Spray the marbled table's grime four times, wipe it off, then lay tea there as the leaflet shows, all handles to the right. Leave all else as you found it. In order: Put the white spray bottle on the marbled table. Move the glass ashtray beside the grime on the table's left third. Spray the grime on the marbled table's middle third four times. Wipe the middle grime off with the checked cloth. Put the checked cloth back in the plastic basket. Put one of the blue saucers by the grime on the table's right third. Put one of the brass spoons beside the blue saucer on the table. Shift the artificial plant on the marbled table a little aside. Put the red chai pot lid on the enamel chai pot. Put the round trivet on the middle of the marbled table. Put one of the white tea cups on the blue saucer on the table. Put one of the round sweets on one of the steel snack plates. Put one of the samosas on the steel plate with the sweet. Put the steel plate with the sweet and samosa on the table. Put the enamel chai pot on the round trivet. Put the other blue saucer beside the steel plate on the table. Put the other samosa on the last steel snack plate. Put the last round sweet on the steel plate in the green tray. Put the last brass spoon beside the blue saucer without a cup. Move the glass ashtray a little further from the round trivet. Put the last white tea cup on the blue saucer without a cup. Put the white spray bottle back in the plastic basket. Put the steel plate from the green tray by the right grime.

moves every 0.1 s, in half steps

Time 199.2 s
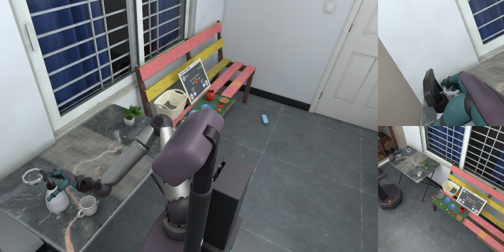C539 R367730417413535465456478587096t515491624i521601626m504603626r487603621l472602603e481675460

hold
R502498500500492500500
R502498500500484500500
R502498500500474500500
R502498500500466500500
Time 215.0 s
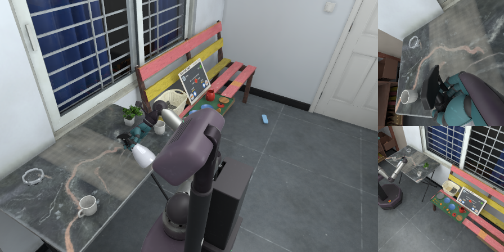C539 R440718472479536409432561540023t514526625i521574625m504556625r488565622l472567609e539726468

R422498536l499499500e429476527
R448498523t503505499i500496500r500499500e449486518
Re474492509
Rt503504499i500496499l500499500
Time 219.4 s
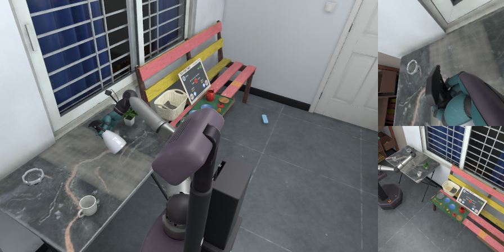C539 R402718491478536409432561540009t518535622i520566623m504552624r487565621l472568609e499714475

R489498473503502505500t498514496i501496500m501497499e512518501
R477500444508504512500t497510497i501498500m501498499l502497500
R462500410514508519500t498508498i501498500m500499499l502496499
R451502385517510524500t499508498i500499500m500500499l502497499e556552498
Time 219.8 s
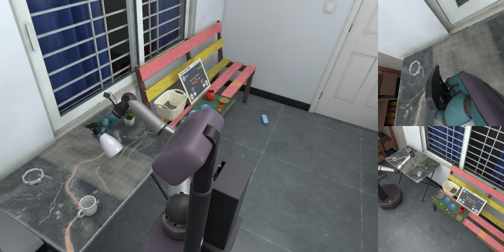C539 R399718485475538411430556543014t515532623i521569625m505553624r488566622l473570609e503717475

R445502367520512529500t500508499l501497499e546552498
R443500359520512531500t501508499i500498500m500500501e538550496
R443500357519514533500t501508499l500498500e528542496
R441500356519514533500t502509498m500499500r500496499e519532496
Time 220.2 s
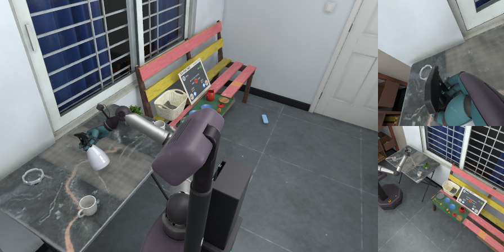C539 R390719467465542416426542552020t514528624i521571625m504555625r488565622l473569609e510725475

R441502356519512533500t502509498e502518498
R441500356519512533500e492502500
R442502354519512533500e481494502
R442502354521512533500e463484502
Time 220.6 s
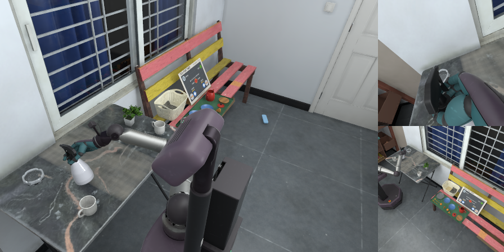C539 R379720443449543426425519563021t514528624i521572625m504555625r488565622l473569609e509727474

R442504354521510533500t502508499e446494503
R445502357519510533500e421516495
R452500375516508530500l500498500
R463498400513508525500t502509498
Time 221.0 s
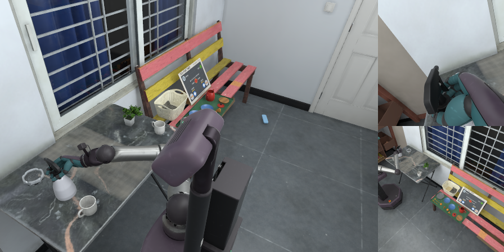C539 R369721422438542433427499568022t515526625i521572625m504555625r488565621l473569609e499728474

R477496436
R489496465504504509500
hold
hold
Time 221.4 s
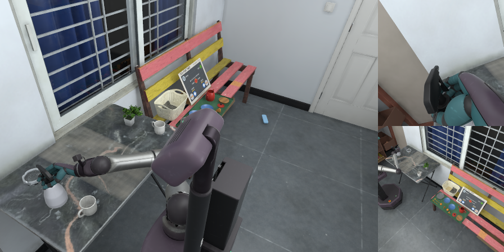C539 R366721414434539436429492570021t515527624i521572625m504555625r488564621l473568609e492733473

hold
hold
R502520498
R504540499
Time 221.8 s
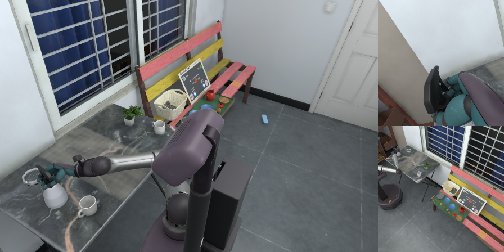C539 R366721414433539437429491570021t515527624i521572625m504555625r488564621l473568609e492734472

R504550499500500502500
R504544499
R504528499
hold
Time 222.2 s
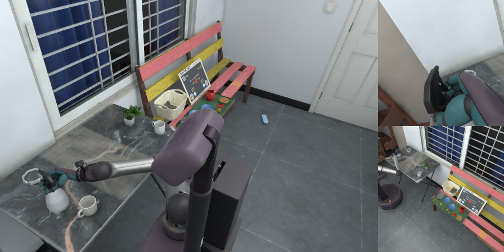C539 R366729414433538436429491570021t515527624i521572625m504555625r488564621l473568609e494740471

hold
hold
Rt502509499l499499500
hold
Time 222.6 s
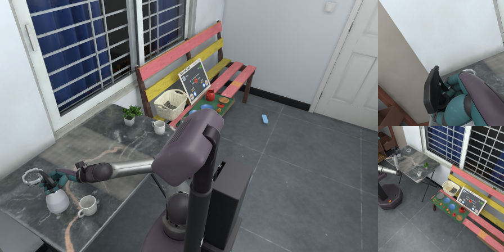C539 R366730414433538436429491570021t515527624i521572625m504555625r488564621l472568609e494741471

hold
Rt502510498m500499500l500498500
R502498500
R502498502
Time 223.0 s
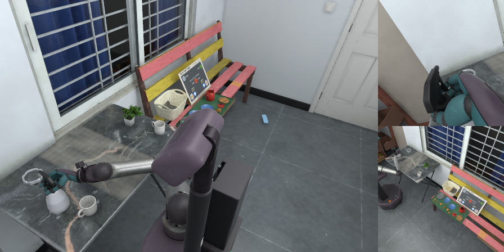C539 R366730414433538436429491570022t516527625i521572625m504555625r488564621l472568609e494741471

hold
hold
hold
Rt500507499i500497500r500498499
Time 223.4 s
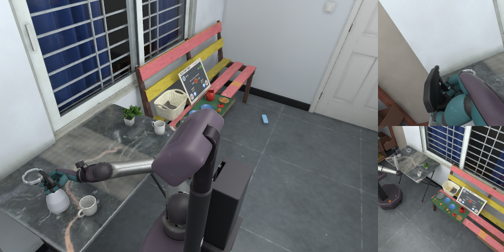C539 R366730414433538436429491570022t517527624i521572625m504555625r488564621l472567609e494741471

Rt500502500i500499500m500499500r500499500l500499500
Rt500499500i500501500m500501500r500501500l500501500
Rt500498500i500503500m500503500r500504500l500504500
Rt501498500i500503500m500505500r500506500l500506500
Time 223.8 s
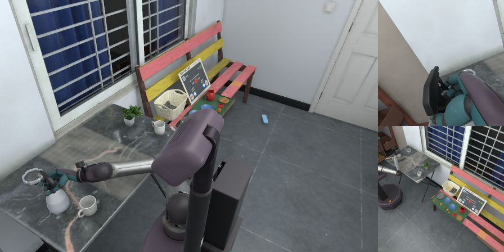C539 R366730414433538436429491570029t515522625i521577626m504557626r488565621l472568609e494741471

Rt501486499i500514499m500528500r500517500l500517500
Rt501471498i499528498m501544497r500524501l498524498
Rt500466497i499528497m501543497r500525501l498526495
Rt499479499i500514499m500524499r500519500l500518494
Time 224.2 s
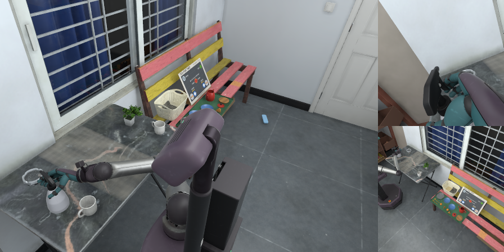C539 R366729414433538436429491570087t516497624i521602624m504596624r488589623l471593608e494741471

Ri500501501r500513499
Ri500498501m500500501r500509499
Rt500502501i500498501
R504498501
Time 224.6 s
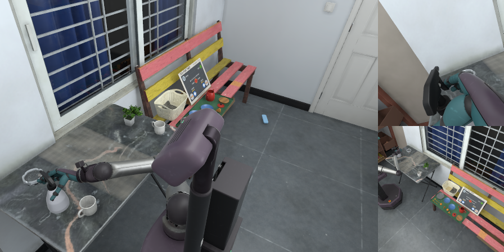C539 R366729414433538437429491570096t515489623i521602625m504604625r487603622l472602604e494741471

R521494517t500501500
R544486534
R571476559
R585460570
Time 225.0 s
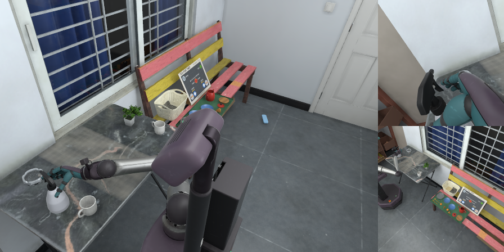C539 R370728417433538437429491570096t515490623i521603625m504604625r487604622l472602604e501738472

R571428559
R545398537
R521390515
R509402504
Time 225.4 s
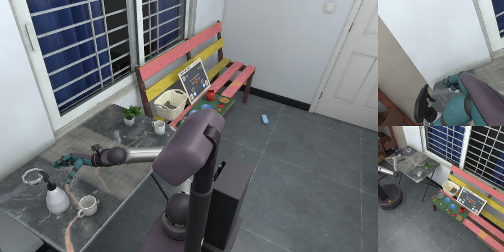C539 R380717426433538437429491570096t515490623i521603625m504604625r487604622l472602604e513725474

R504434499
hold
hold
hold
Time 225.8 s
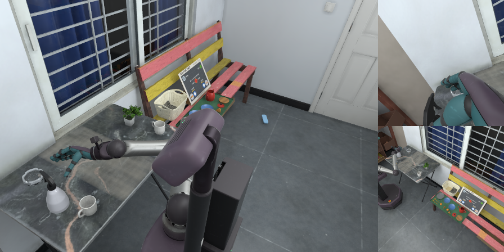C539 R381707426433539437429491570096t515490623i521603625m504604625r487604622l472602604e512718475

hold
hold
hold
B500497500
B500493500
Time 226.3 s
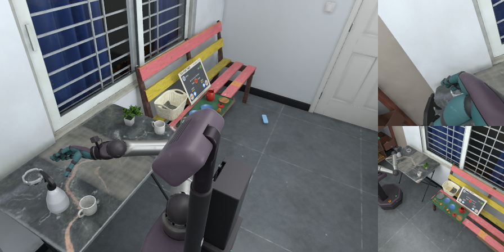C539 R381707427433539437429491570096t515490623i521603625m504604625r487604622l472602604e513718475

B500487500
B501482500
R502498500 B501477500
B501473500
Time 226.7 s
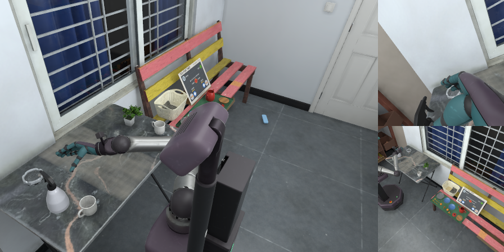C539 R384707434433538437429491570096t515490623i521603625m504604625r487604622l472602604e516718482

B501468501
B501463501
B501458500
B502454500
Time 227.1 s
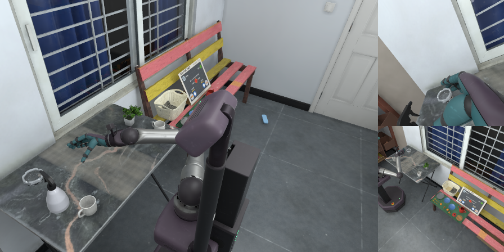C539 R392707449433538436429491570096t515490623i521603625m504604625r487604622l472602604e522718496

B502450501
B502447501
B502443500
B502440500
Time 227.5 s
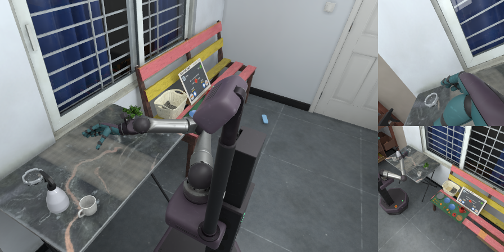C539 R400707467433538436429491569096t515490623i521603625m504604625r487604622l472602604e532718516

B502437501
B502434501
B503431501
B503430501
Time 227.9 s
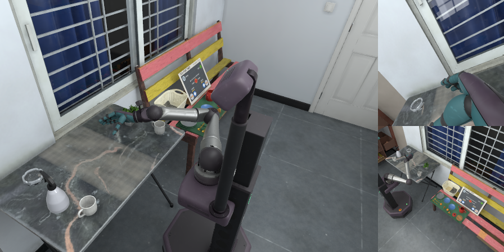C539 R413707493433538436428491569096t515490623i521603625m504604625r487604622l472602604e544718542

B502428501
B502427500
B502426500
B503425501
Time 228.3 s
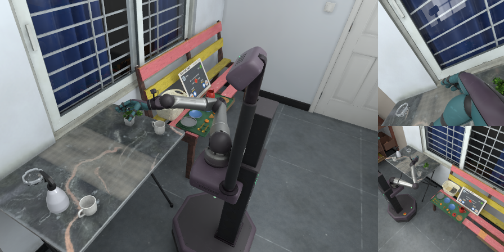C539 R426707521433538436428491569096t515490623i521603625m504604625r487604622l472602604e558718571

B503425501
B503425501
B502426501
B502426501
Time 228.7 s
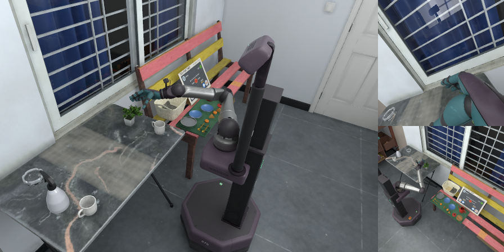C539 R442707554434538436428491569096t515490623i521603625m504604625r487604622l472602604e572718600

B502428500
B503429500
B503431501
B503433501
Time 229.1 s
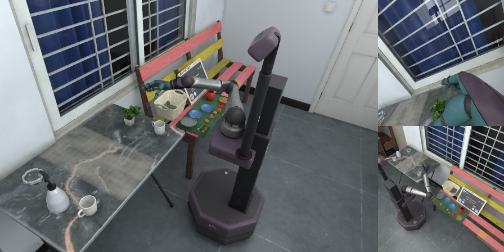C539 R453707578434538436428491569096t515490623i521603625m504604625r487604622l472602604e585718628

B502436501
B502439500
B502442500
B502446501
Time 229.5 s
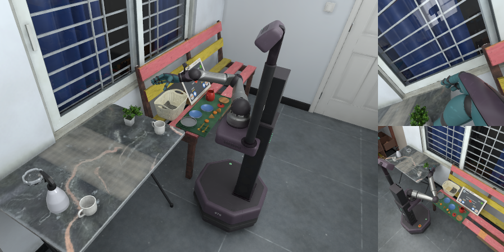C539 R466707605434538436428491569096t515490623i521603625m504604625r487604622l472602604e596718652

B501449501
B501453500
B501457500
B502462501
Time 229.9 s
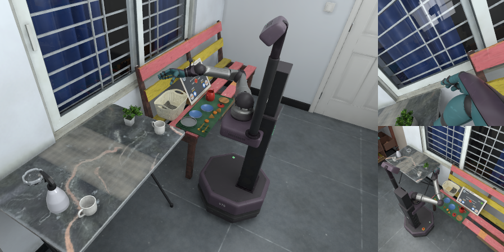C539 R474707623434538435428491569096t515490623i521603625m504604625r487604622l472602604e605718671

B502467501
B501471500
B500476500
B500481500
